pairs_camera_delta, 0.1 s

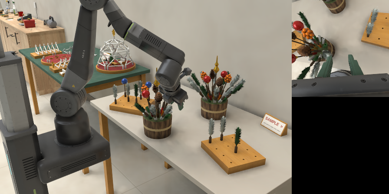R 128 30 1240, 22 51 83, 71 51 -49, 39. Base. Camera 756, -3 -92 -39

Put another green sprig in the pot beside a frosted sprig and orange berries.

position x=+52 y=+6 z=-11 rotation rx=-6.2 ry=+0.2 rz=+0.9 | base forward=+0 left=+0 turn_left=+0.0
